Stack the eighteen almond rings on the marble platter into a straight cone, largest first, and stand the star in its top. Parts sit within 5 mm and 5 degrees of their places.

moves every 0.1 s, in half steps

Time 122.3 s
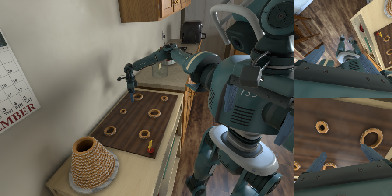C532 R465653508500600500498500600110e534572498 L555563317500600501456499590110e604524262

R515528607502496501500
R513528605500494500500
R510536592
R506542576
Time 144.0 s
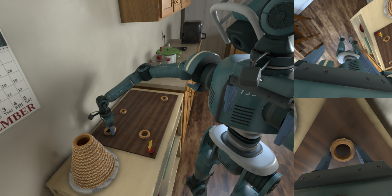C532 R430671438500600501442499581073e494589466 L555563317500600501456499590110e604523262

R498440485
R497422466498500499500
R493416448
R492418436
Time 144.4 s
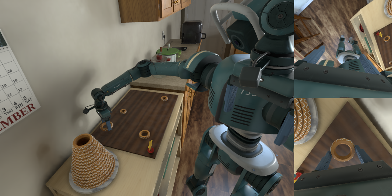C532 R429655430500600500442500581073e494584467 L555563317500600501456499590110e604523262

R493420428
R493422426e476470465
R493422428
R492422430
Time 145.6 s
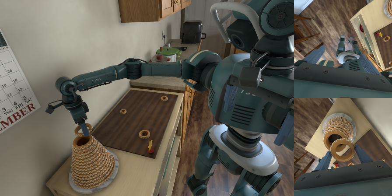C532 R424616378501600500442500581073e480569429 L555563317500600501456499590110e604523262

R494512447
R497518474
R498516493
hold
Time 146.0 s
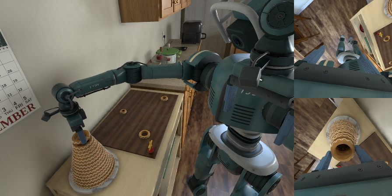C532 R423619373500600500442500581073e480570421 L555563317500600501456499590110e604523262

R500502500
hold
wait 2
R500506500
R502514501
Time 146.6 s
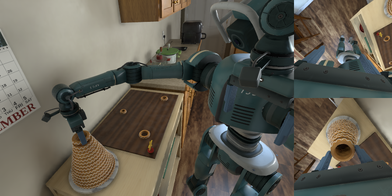C532 R423620373500600500442500581073e480571421 L555563317500600501456499590110e604523262

R501514502
R499510502500500500512
hold
hold
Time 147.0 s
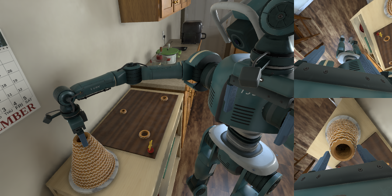C532 R423622373500600500442500581085e480572421 L555563317500600501456499590110e604523262

hold
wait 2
R500484500
R504468501
R519460515
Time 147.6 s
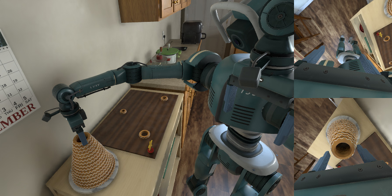C532 R423618373500600500442500581085e480570421 L555563317500600501456499590110e604523262

R537466533500498500495
R553496549500494500500
R567532559500492500500
R570554562501492498500
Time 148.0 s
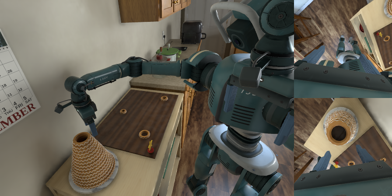C532 R434617382499600500439499579080e482571440 L555563317500600501456499590110e604523262

R571560560501490498500
R571562560501490498500
R571560560500490500500
R569560560498490499500
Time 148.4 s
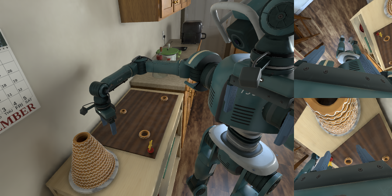C532 R449630395499600500433499574080e489576459 L555563317500600501456499590110e604523262

R569560558499488498500e543512572
R569558558501488498500e544506566
R569558558501490498500
R569558560501490498500
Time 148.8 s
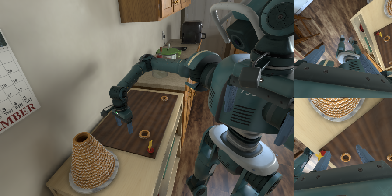C532 R464643408500600500427500569080e499578474 L555563317500600501456499590110e604523262

R569558560500490500500
R569558560500492500500
R565558557500492500500
R555562548
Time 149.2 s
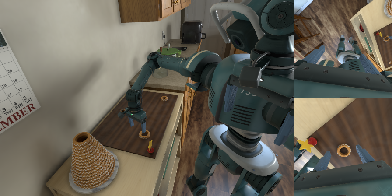C532 R479656421499600500423499563080e510579486 L555563317500600501456499590110e604523262

R544560537501496498500
R525548521
R508534508500500500500
R499520502
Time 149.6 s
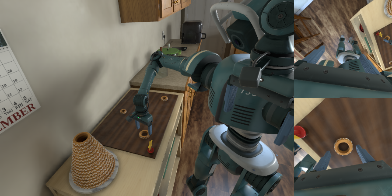C532 R485667426500600500422500562080e514580488 L555563317500600501456499590110e604523262

R500510500
hold
hold
hold
R499506502
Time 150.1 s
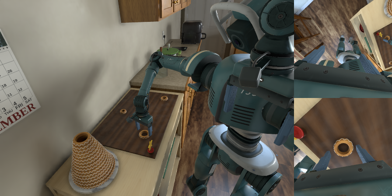C532 R485668426500600500422500562080e513580488 L555563317500600501456499590110e604523262

R501514504
R501518502
R500520500
R500518500
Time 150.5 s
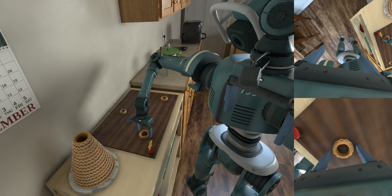C532 R485672426500600500422500562080e512581487 L555563317500600501456499590110e604523262

R500514500
R500510500
R500506500
hold
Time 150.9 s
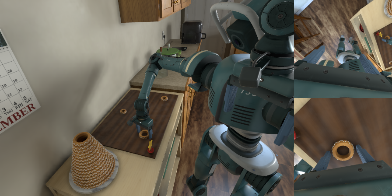C532 R485674426500600500422500562080e512582486 L555563317500600501456499590110e604523262

hold
R500500500500500500480
hold
hold
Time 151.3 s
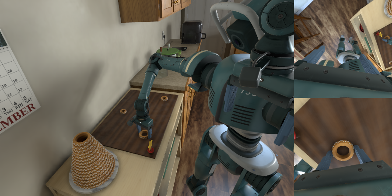C532 R485674426500600500422500562066e512582486 L555563317500600501456499590110e604523262

hold
hold
hold
R500484500
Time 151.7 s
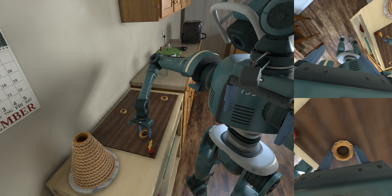C532 R485674426500600500422500562064e512582486 L555563317500600501456499590110e604523262

R499464498
R485442488
R470426473
R453424458
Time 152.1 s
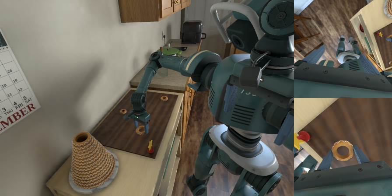C532 R481660423499600500422500562064e512580487 L555563317500600501456499590110e604523262

R441428449e456492465
R436432445
R434432445500498500500
R437432444
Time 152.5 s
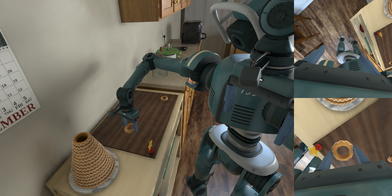C532 R467645411500600500421500562064e502578478 L555563317500600501456499590110e604523262

R437432444
R437432444
R437432444
R436434445500498500500
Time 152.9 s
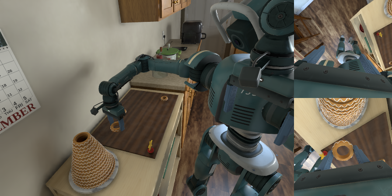C532 R453630399500600500421500561064e492576465 L555563317500600501456499590110e604523262

R438434446
R437432444
R435436443
R431450440
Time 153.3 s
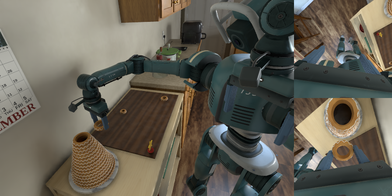C532 R439616387501600500421501561064e484571449 L555563317500600501456499590110e604523262

R426466435
R428484437499498502500
R434500445
R456512463
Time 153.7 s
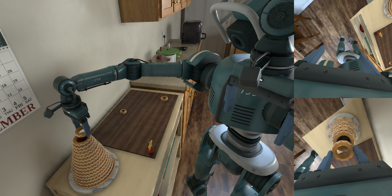C532 R425613374501600500420501560064e480568426 L555563317500600501456499590110e604523262

R478520482
R490518497
R496510501
hold
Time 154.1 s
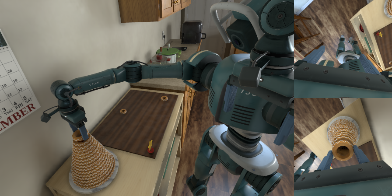C532 R423616373500600500420500560064e480569421 L555563317500600501456499590110e604523262

hold
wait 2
R500508500
R500514500
R500514500
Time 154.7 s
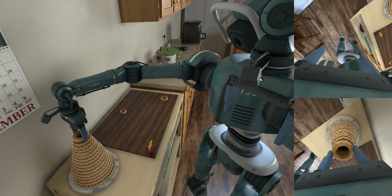C532 R423618373500600500420500560064e480570421 L555563317500600501456499590110e604523262

R500510500499500502512
hold
hold
hold
